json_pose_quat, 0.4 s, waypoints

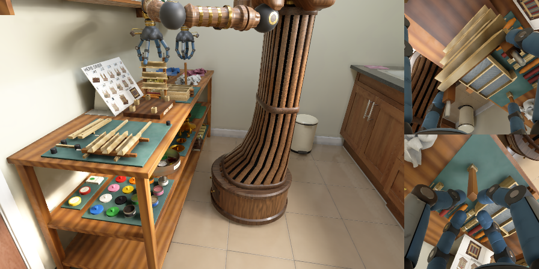R 484 -360 1048, 1 0 -100, 21 98 0, 32, tips 0 -26 179, 25 0 179, 0 26 179, -25 0 179. L 662 3 1087, -1 -3 -100, 97 -23 0, 135, tips 0 78 179, 123 0 174, 0 -77 179, -116 0 177. Base. Camera 427 1475 1302, -3 -90 -44, -100 4 0
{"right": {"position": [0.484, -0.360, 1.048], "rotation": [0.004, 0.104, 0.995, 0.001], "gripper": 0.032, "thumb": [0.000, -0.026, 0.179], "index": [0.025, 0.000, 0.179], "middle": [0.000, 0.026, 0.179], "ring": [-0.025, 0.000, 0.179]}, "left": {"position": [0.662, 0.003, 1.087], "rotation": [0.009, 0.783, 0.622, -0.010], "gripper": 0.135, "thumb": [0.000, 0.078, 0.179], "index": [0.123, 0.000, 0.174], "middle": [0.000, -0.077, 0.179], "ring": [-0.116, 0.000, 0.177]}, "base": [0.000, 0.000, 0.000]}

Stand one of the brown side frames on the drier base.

{"right": {"thumb": [0.000, -0.025, 0.179], "index": [0.026, 0.000, 0.179]}, "left": {"position": [0.661, 0.001, 1.084], "rotation": [0.024, 0.783, 0.621, -0.023], "gripper": 0.120, "thumb": [0.000, 0.044, 0.173], "index": [0.129, 0.000, 0.171], "middle": [0.000, -0.029, 0.168]}}
